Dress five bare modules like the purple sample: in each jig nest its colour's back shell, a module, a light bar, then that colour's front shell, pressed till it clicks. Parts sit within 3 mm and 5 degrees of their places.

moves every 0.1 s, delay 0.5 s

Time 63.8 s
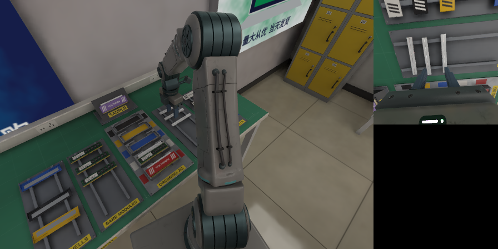C549 R489655404501600500565499424044e515542340

R527503550
R524507546
R519511535
R512514522
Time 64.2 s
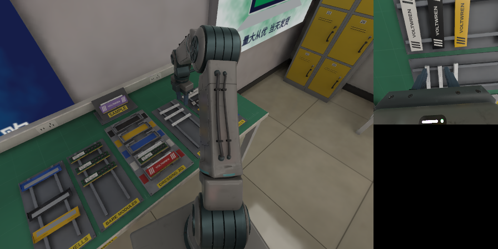C549 R500655425501600500565499424044e519553351

R505510510
hold
hold
R500500500
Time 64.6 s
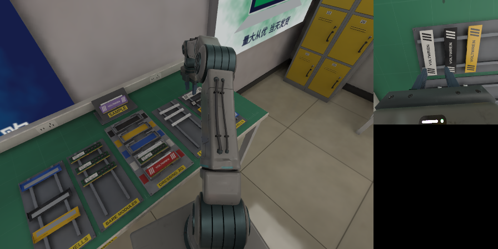C549 R510656445502600500565499424044e522569363

hold
R500502500
R498505501
R498509501
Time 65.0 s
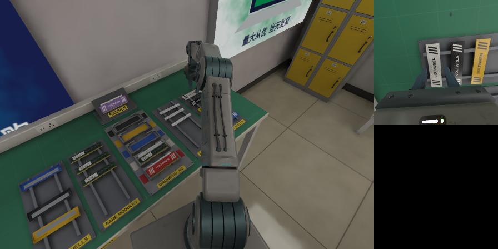C549 R513660451502600500565499424044e522578367

R498511501
R500510500
R500508500
R500506500
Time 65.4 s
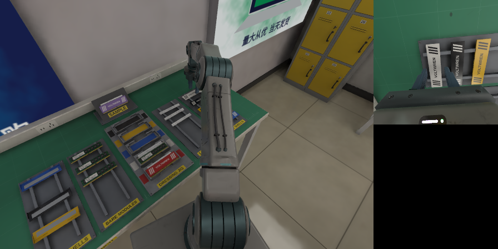C549 R513661451502600500565499424044e522578367

hold
R500501500
R500500500500500500481
hold
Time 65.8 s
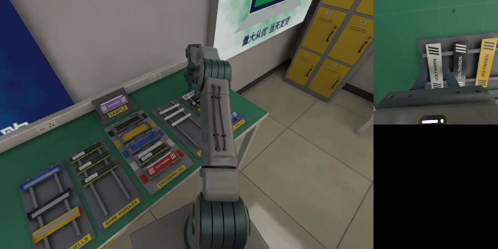C549 R513664451502600500565499424044e522580367

hold
hold
R500499500
R500492500
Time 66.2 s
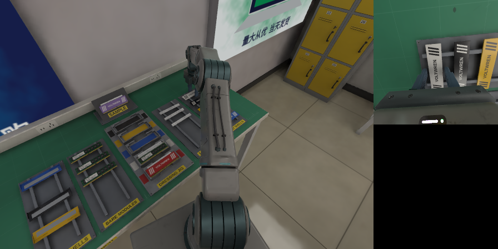C549 R513666451502600500565499424042e522581368

R499484498e503491497
R494476488e503476491
R489475475
R481480460
R476489450
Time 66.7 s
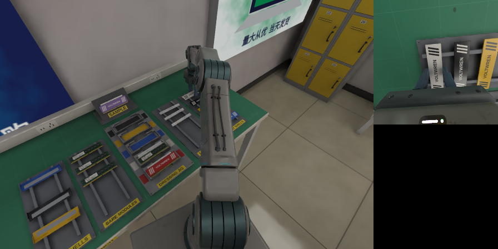C549 R513665451502600500565499424034e522580367

R474496445
R474499444499500500500
R474499444
R473500444
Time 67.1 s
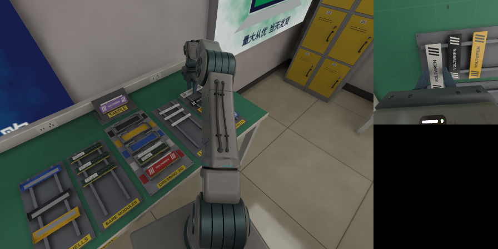C549 R509656443502600501565499424034e522566361

R474500444
R474500444e491475472
R475499445e492478472
R475499445e490480473
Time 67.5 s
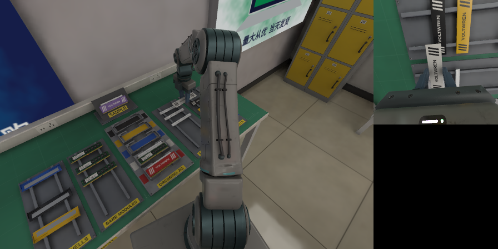C549 R500655424502600501565500424034e520553352

R474500444
R474500444
R475500445
R475500445
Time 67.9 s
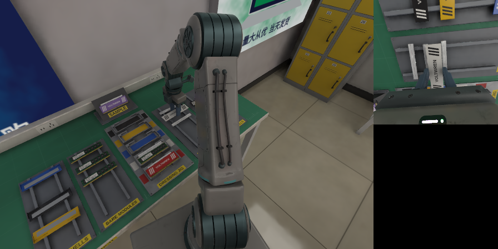C549 R489656401502600501565500424034e515541340

R476504447
R478508451
R484513464
R490514478
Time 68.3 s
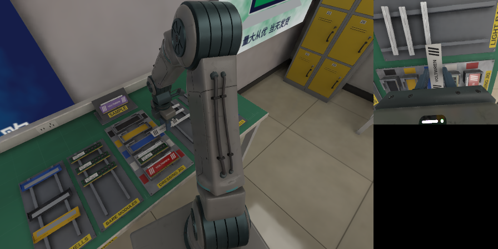C549 R479656379501600501565500424034e511534328

R496511490
hold
hold
hold
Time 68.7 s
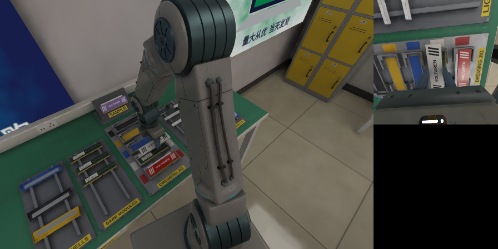C549 R469658358501600501565500424034e504529318

hold
R500503500
R500505501
R500506501
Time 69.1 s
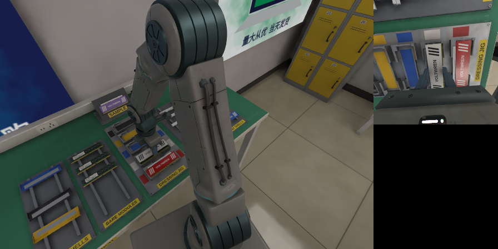C549 R468661355501600501565500424034e502530319

R500503501
R500503500
R500503500
hold
hold
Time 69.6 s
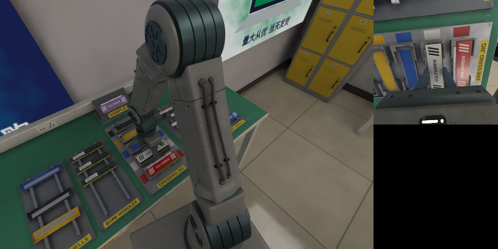C549 R468662355501600500565500424034e502530320

hold
R501500500500500500510
R501500500500500500507
hold
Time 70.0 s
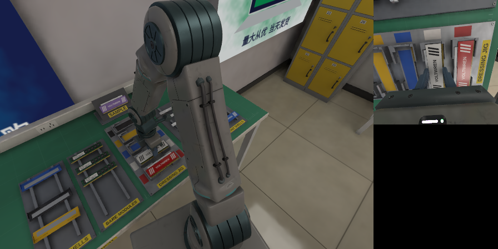C549 R468664355501600501565500424034e501531321

hold
R500499500
R499496499
R499495499
R500496500
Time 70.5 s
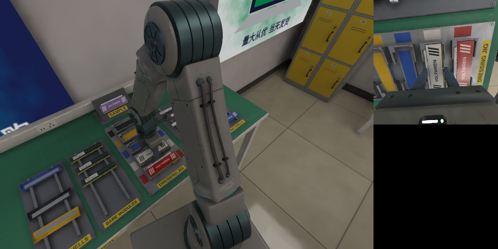C549 R468664356501600501565500424041e501531321

R500498501
hold
hold
R500500499500500500473
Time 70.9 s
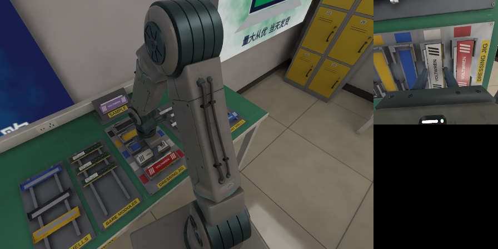C549 R468663355501600501565500424041e501531320

hold
hold
hold
hold
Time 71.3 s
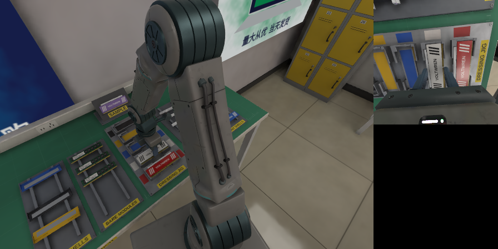C549 R468662356501600501565500424041e502530320

R500503500
R500507500
R500510500
R500509500
R501510500
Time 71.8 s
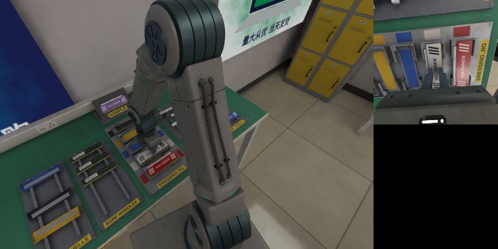C549 R468662355501600501565500424014e502530320

R501511500
hold
hold
R501500500e503501501
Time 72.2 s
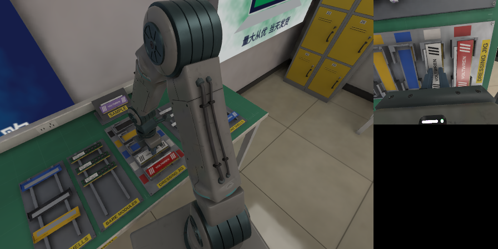C549 R468663356501600501565500424014e501531321

R499490500e507496494
R487481497e503493488
R473476492500500500530e496493485
R456483488e486499491
R446491486e478505498
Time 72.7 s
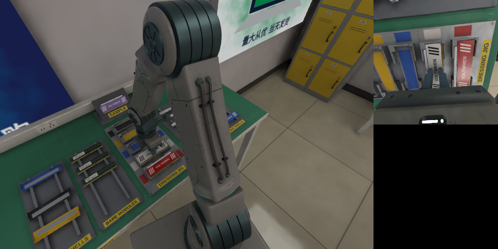C549 R468664356501600501565500424014e500531321

R442497485e472509502
R441499484e469511503
R441500484e468513503
R441500484e468515502
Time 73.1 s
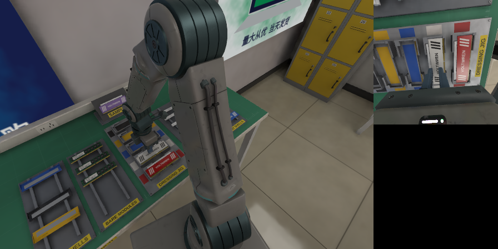C549 R463658354501600501565500424026e501529317

R442500484e468516502
R442500484e467518501
R442500484e466519500
R442500484e465522498
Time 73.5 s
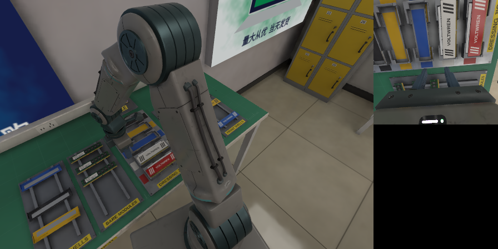C549 R441655348501600501565500424044e491532317

R442500485e465524498
R442500485e465527497
R442500485e464529495
R442500485e463532493
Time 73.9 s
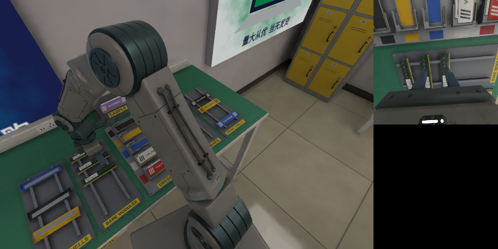C549 R418655342501600501565500424044e478538318

R444503485e463535493
R449507487
R461512490
R475514494
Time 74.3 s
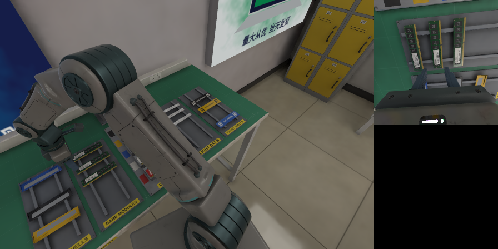C549 R394655336502600501565500424044e464548317

R489510498
hold
hold
hold
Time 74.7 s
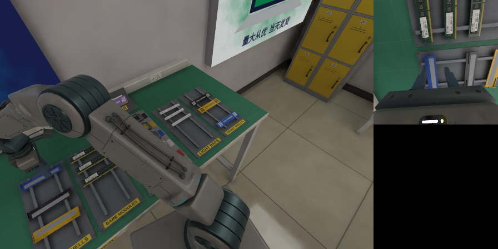C549 R372657330502600501565500424044e450562314

hold
R500507499
R500513499
R500516499500500499500
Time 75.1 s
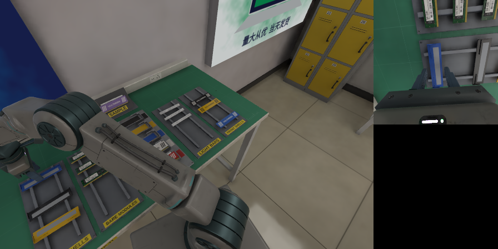C549 R365661329501600502565500424044e445569313

R500512500
R500507500
hold
hold
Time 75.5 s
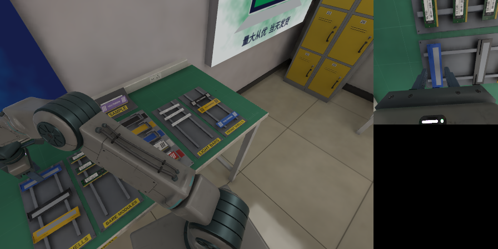C549 R365662328501600502565501424044e445569313

R500500500500500500481
hold
hold
hold
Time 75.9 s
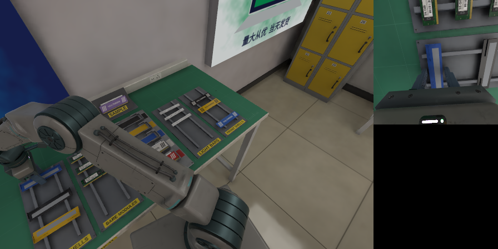C549 R365666328502600502565500424044e443571313

R501498500
R501492500
R502484501
R510476505
R522474510
R537479516
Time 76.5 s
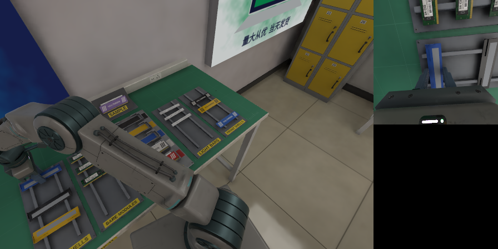C549 R365666328502600502565500424034e443572313

R547488520e534465513
R552495523
R553498524
R553499524500500500500
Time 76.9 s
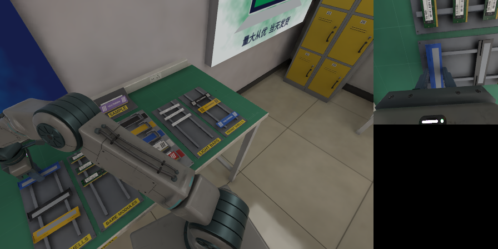C549 R366661329502600502565500424034e445568313

R553500524
R553500524
R553500524
R553500524e533484509
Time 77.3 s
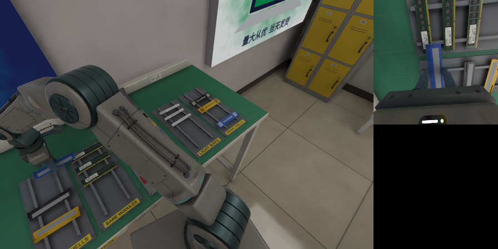C549 R383655336501600502565500424034e458554317

R553500524
R553500525
R553499524
R553500524
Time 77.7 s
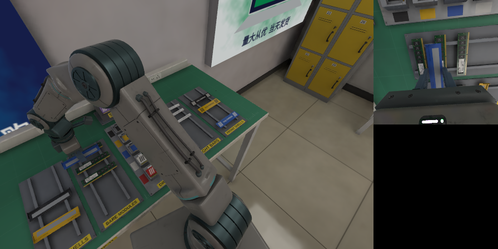C549 R407655347501600501565500424034e474543320

R553501524
R550504523
R546508521
R534513515
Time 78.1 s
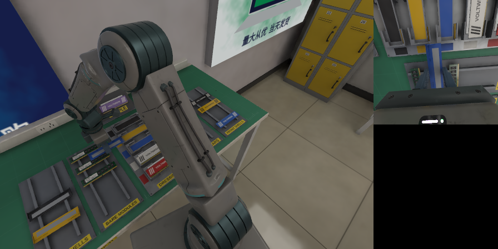C549 R426655355501600501565500424034e483539323

R520515510
R508511504
hold
R501500500
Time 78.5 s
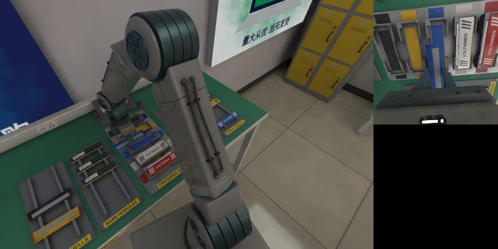C549 R447656365501600501565500424034e494535324

Re504501503
hold
hold
hold
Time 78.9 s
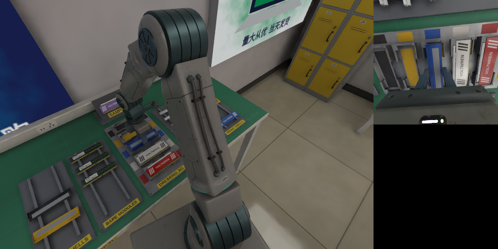C549 R456661369502600500565499424034e497536328

R500504500
R500508500
R500511500
R500510500
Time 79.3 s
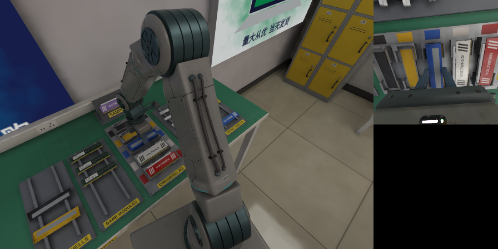C549 R457661369502600501565499424034e498536328

R500508500
R500505500
R500502500
hold
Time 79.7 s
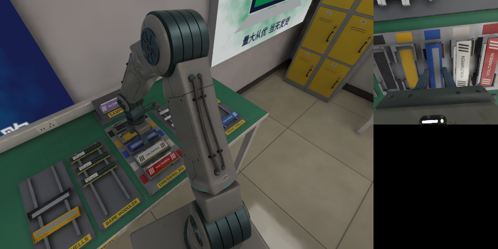C549 R457662369502600501565499424034e497537329

hold
hold
R501501500500500500510
R501501500500500500507
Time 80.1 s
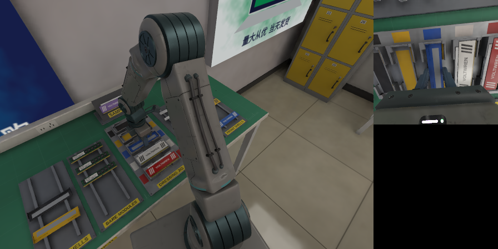C549 R456666369502600501565499424034e496538331

hold
R499501501
R499499501
R499491501
R498481499
R492475490
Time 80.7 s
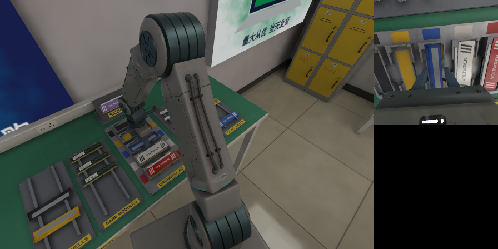C549 R457666369501600501565500424041e496538331

R482477481
R471485470
R464491464
R461497461
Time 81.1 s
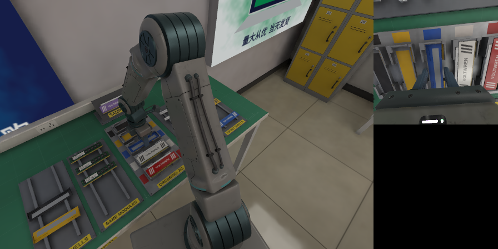C549 R457665369502600501565499424041e497538330

R460499460
R461500460
R461501460
R463503462e479506492
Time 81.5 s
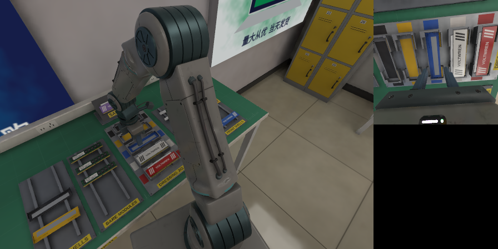C549 R450656363501600501565500424041e496534323

R466507466
R475511475
R484513484
R493510493
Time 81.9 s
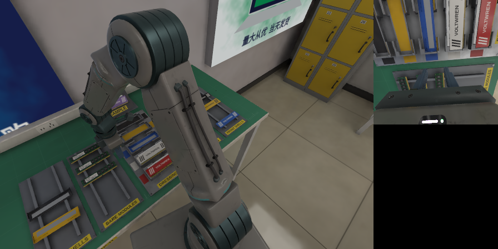C549 R434655347502600501565500424041e488534317

R498504498
hold
hold
hold
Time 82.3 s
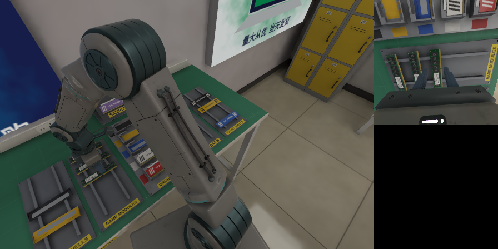C549 R420658333502600501565500424041e478537314

hold
R500506500
R500513500
R501515500
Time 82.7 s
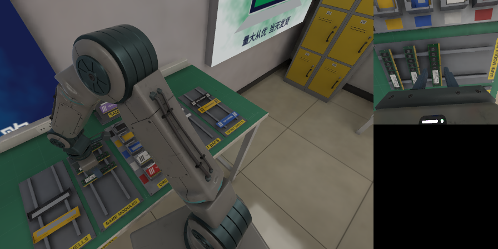C549 R419660332501600501565500424041e477538314

R501512500
R501506500
R500503500
hold
R500500500500500500480
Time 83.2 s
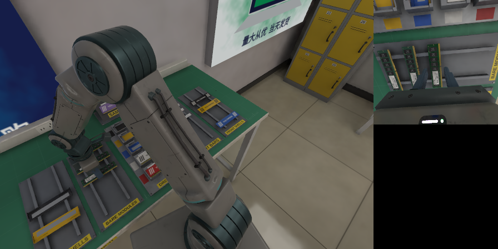C549 R419663332501600501565500424041e475539315

hold
hold
hold
R500496500
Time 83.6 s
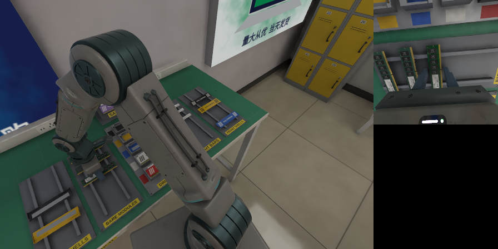C549 R419666332501600501565500424041e474540316

R500488500
R505480504
R513475512
R524478523501500499500
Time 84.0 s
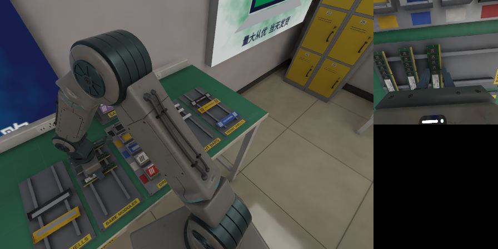C549 R419666332501600501565500424030e474540316

R533485532
R539493537
R542497540500500499500e524496513
R542500540501500498500e522497513
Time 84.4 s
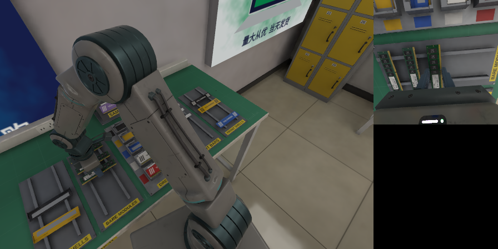C549 R420661333501600501565500424030e476538315

R542500540
R541503538
R539506536501500499500
R531511529
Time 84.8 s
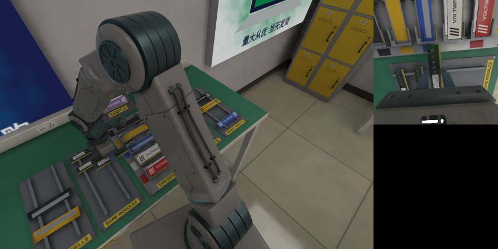C549 R434655346502600502565500424030e486534315

R520514520501500498500
R511513511
hold
hold
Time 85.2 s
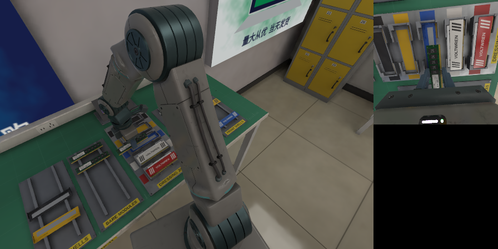C549 R450656361504600502565499424030e494533321

hold
hold
R500505500
R500508500
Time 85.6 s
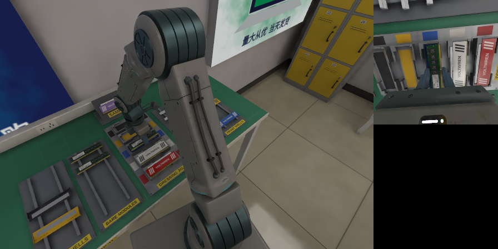C549 R458661368506600503565499424030e496535326

R499508499
R498504499500500501500
R499503499499500503500
R500503500498500504500
